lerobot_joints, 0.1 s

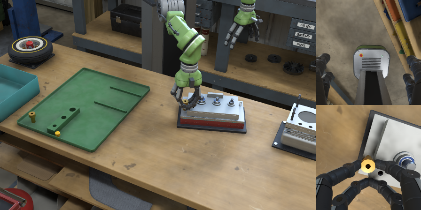R joints 22 31 16 52 137 123 47, 586 -400 88, 0 0 -100, 37 93 0, 17, tips 19 -17 145, 18 17 145, -18 5 145, -18 -4 145. L joints -26 -36 77 68 125 141 -118, 385 46 135, 0 0 -100, 0 -100 0, 126, tips 18 74 147, 18 -74 147, -18 -74 147, -18 74 147. Torso joints 791. Base. Camera 1544 -1163 984, -67 45 -60, 54 84 2
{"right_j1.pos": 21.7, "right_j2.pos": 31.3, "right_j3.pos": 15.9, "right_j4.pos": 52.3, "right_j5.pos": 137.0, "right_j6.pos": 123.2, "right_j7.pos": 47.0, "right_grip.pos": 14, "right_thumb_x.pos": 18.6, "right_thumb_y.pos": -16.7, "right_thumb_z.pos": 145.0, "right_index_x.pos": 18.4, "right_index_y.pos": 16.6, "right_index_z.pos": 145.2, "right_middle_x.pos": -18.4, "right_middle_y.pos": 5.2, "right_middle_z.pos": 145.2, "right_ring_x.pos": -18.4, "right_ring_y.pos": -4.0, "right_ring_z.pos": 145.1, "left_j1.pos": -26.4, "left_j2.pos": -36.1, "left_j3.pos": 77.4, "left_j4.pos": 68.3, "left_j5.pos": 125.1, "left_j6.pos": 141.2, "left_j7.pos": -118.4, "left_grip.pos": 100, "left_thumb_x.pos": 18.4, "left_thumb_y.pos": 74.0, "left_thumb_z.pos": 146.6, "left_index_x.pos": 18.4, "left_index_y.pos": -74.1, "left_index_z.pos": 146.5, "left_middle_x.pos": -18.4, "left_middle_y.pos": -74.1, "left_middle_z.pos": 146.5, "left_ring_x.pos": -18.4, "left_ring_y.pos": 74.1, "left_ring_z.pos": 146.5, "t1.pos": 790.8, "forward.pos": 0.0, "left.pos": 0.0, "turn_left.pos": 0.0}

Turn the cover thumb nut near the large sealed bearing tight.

{"right_j1.pos": 22.1, "right_j2.pos": 32.0, "right_j3.pos": 14.9, "right_j4.pos": 52.8, "right_j5.pos": 136.8, "right_j6.pos": 123.6, "right_j7.pos": 57.1, "right_grip.pos": 2, "right_thumb_x.pos": 18.5, "right_thumb_y.pos": 11.6, "right_thumb_z.pos": 129.6, "right_index_x.pos": 18.4, "right_index_y.pos": -25.1, "right_index_z.pos": 118.2, "right_middle_x.pos": -18.4, "right_middle_y.pos": -34.0, "right_middle_z.pos": 114.2, "right_ring_x.pos": -18.4, "right_ring_y.pos": 35.7, "right_ring_z.pos": 113.2, "left_j1.pos": -26.4, "left_j2.pos": -36.0, "left_j3.pos": 77.3, "left_j4.pos": 68.2, "left_j5.pos": 125.2, "left_j6.pos": 141.2, "left_j7.pos": -118.4, "left_grip.pos": 100, "left_thumb_x.pos": 18.4, "left_thumb_y.pos": 74.0, "left_thumb_z.pos": 146.6, "left_index_x.pos": 18.4, "left_index_y.pos": -74.1, "left_index_z.pos": 146.5, "left_middle_x.pos": -18.4, "left_middle_y.pos": -74.1, "left_middle_z.pos": 146.5, "left_ring_x.pos": -18.4, "left_ring_y.pos": 74.1, "left_ring_z.pos": 146.5, "t1.pos": 790.9, "forward.pos": 0.2, "left.pos": 0.0, "turn_left.pos": 0.0}
